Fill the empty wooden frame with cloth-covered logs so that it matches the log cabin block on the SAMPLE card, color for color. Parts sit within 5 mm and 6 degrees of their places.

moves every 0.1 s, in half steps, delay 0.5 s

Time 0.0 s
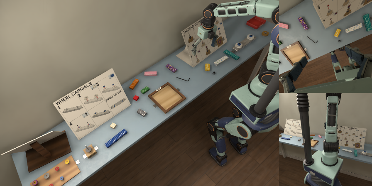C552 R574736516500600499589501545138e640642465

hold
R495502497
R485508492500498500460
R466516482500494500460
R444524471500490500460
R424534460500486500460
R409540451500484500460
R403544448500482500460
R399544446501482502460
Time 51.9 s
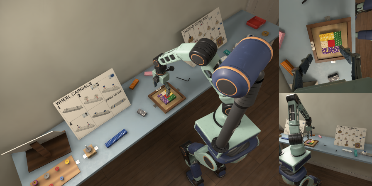C552 R501780480502600502573500432105e544656426

R462500603510458497500
R464502599507460499500
R472514584504468502500
R479526565503474503500
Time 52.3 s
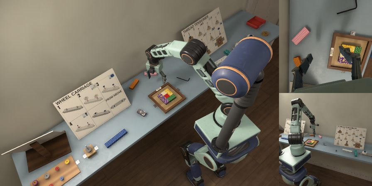C552 R493779504505599510591499459105e537666437

R484534540503484503500
R491534518503494503500
R495524504
R500510500
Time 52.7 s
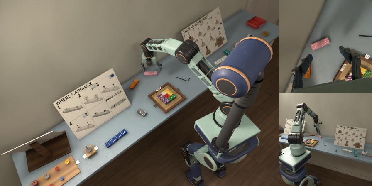C552 R487779523504599516599499484105e534674447

hold
R500502500
hold
hold
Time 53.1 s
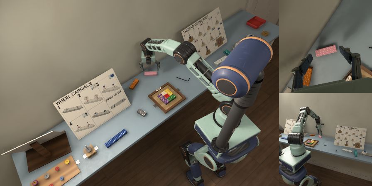C552 R484786531501599517600500494105e532683455

hold
R500508497500498500500
R500518497
R500530497
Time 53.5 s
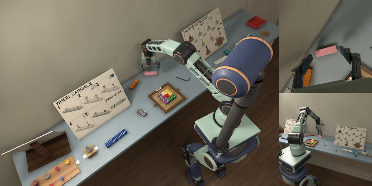C552 R484787531501598517600500494105e532683455

R500536500
R500532500
R500520500500498500500
R500512500
R500506500
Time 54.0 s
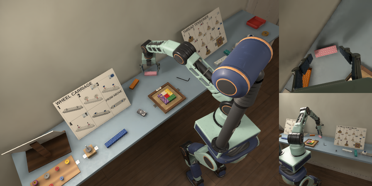C552 R484790530501598517600500495105e532684456

hold
R500500500500500500483
hold
hold
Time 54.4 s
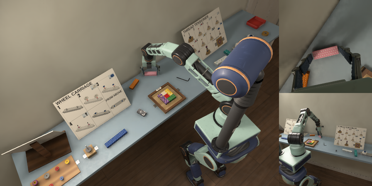C552 R484796530501598517600500496105e531686457

hold
hold
hold
hold
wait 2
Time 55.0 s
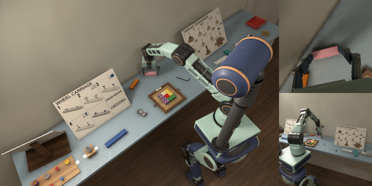C552 R484796530501598517600500496102e530687457

R500500500500500500504
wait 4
R500490500
R500476500
R500454497
R502438493500498500500
R509432479500492500500
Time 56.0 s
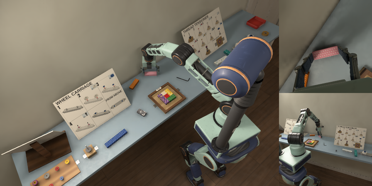C552 R484796530501598517600500496094e531686457

R516438463499484498500e523444462
R525458434499470498500
R534482408499460498500
R541496397499456498500
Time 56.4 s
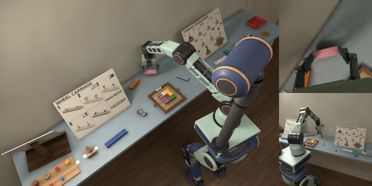C552 R484789530500598518600500496094e532684455

R542498396499454498500
R542500398499456498500
R539504401499458498500
R532520420499466498500
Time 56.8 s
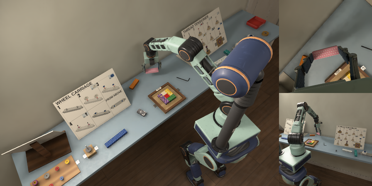C552 R489778519497598517599500513094e537671448

R523536444499476498500
R511542470496486498500
R505538488
R502524496
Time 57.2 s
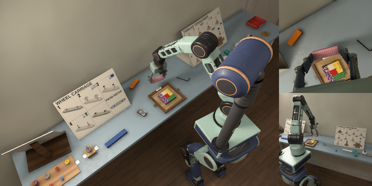C552 R498778496491598516589500546094e550656436

R500510500
R500502500
hold
hold
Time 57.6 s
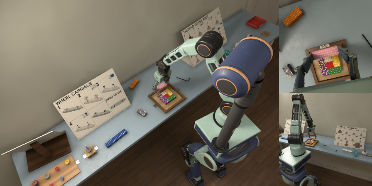C552 R502786485490599514580500560094e553654435

R500500500
hold
hold
R500502500501498502500
R498508501
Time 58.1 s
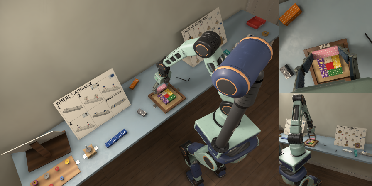C552 R502788485490599514580500560094e552654435

R500510503500498500500
R500512503
R500510500
R502510496
R505508493
R505508496
R502510499
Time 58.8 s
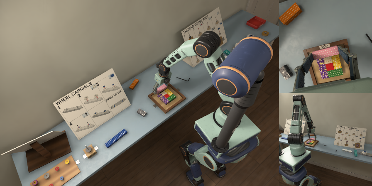C552 R502789485489598514579500561094e552655436

R500512500
R500510500
R500508500
R498506501500500500510
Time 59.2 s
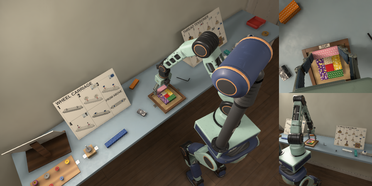C552 R502791485489598514579500561094e551656437

R498504501
hold
hold
hold
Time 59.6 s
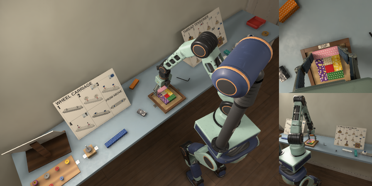C552 R502794485489598514579500561094e549657438

hold
R500488500
R501476502500500500533
R510456505
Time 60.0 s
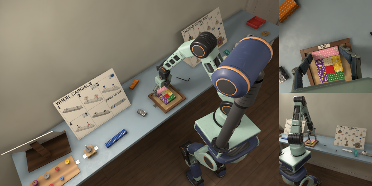C552 R502794485489598514579500561105e549657438

R522444513
R547448528
R573464543499502498500
R591480554497502497500
R601492556
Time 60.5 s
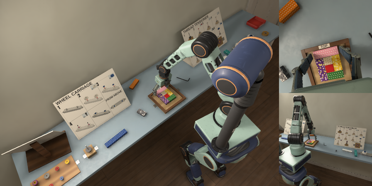C552 R503791485489598514579500561107e552655436

R602496558497502497500
R602498558496502495500
R600502559496502495500
R602502558496504495500
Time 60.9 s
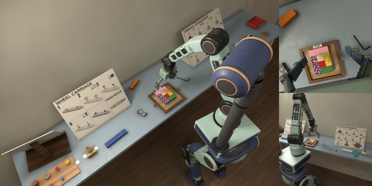C552 R515781492490599514580500560138e563650436

R603500556495504494500
R602500558495502494500
R600502559496502495500
R600502559496502495500
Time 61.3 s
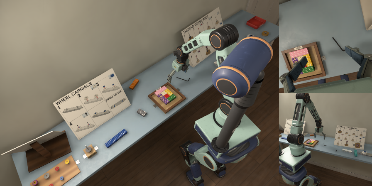C552 R537780505492599511580500560138e572650442

R603500556495502494500
R603500556496502495500e521524543
R602500558496502495500e524526543
R599502558496502495500e530530545
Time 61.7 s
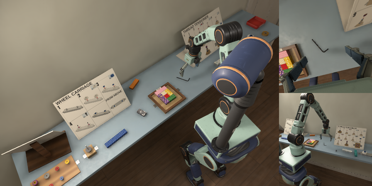C552 R560780517495600507581500558138e579652450

R603502559497504497500e536534545
R602502558499504498500
R602506558500502497500
R596512554500502497500
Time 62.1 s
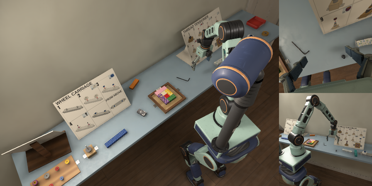C552 R580780528497600504582500557138e583656457

R581522546
R568530539
R543536526
R522534513
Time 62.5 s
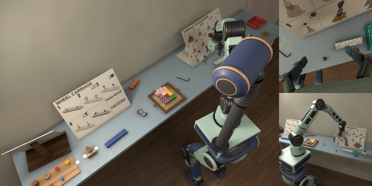C552 R605780542499600500583501556138e593666470

R507524505502502499500
R501512502
hold
hold
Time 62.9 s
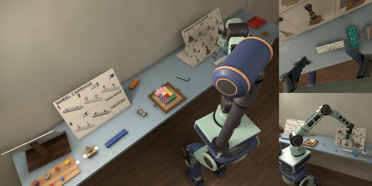C552 R622785552499600500583501555138e601676478

R500500500
hold
hold
R500508503500498500500
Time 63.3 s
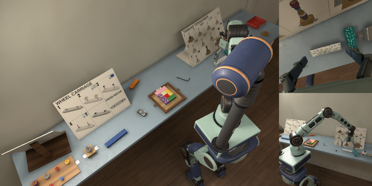C552 R624790553500600500584500554138e602678480

R500516506
R500526506
R500530506
R500526503
R500520500
R500510500
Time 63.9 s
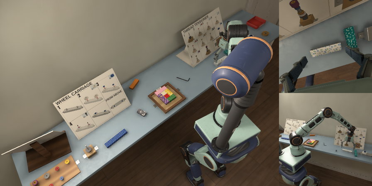C552 R624791553500600500583500555138e602679480

hold
hold
R500500500500500500482
hold
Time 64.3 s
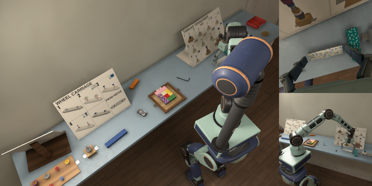C552 R624796554500600500583500555138e602682482

hold
hold
hold
hold
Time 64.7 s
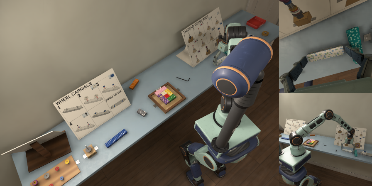C552 R624798554500600500583500555138e602683482

R500490500500500500504
R499476498
R495452497500502500500
R488436492500504500500
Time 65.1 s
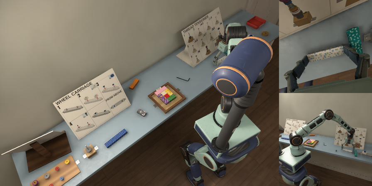C552 R624798554500600500583500555126e602683482

R468434478500514500500
R445442463499524498500
R423460447497532500500
R410480438498538501500
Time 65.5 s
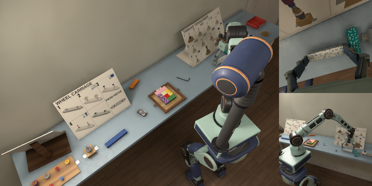C552 R623792554500600501584500555126e602680480

R406494436498540501500
R402498434498540501500
R403498433497540500500
R403498433499542498500
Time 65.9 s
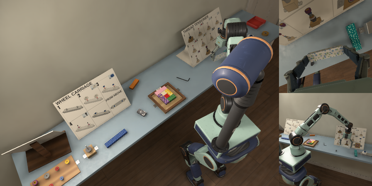C552 R614781548500600501590499543126e597671474

R406500436500542500500
R406500436498540501500
R403500436498540501500
R405498434498540501500
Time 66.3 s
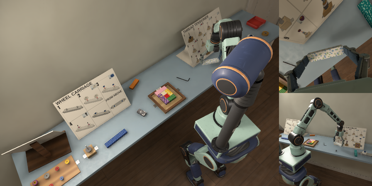C552 R593779534500600501599500513126e585661463

R405498434500540500500
R405500434500542500500
R403500433498542501500
R405500434500540503500
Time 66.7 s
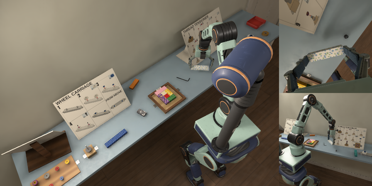C552 R572779519500600500598500482126e574655453

R406504436500540503500
R407512437498540501500
R423522447498534501500
R438530458501526502500
